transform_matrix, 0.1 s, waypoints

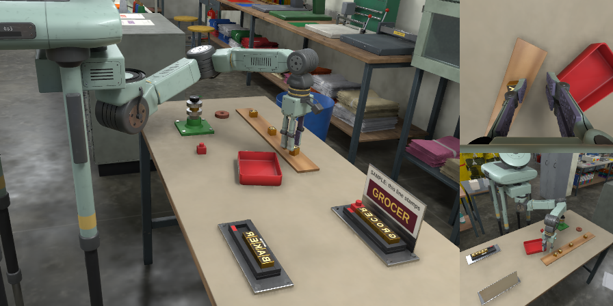R 719 -93 80, -1 -1 -100, -92 -40 1, 37. Base. Camera 88 -1181 612, 33 84 -42, 94 -34 5
matrix: 0.399 -0.917 -0.006 0.719 -0.917 -0.399 -0.007 -0.093 0.005 0.008 -1.000 0.080; gripper: 0.037
base: 0.000 0.000 0.000

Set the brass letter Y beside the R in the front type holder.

matrix: 0.420 -0.908 0.000 0.752 -0.908 -0.420 -0.002 -0.053 0.001 0.001 -1.000 0.074; gripper: 0.038
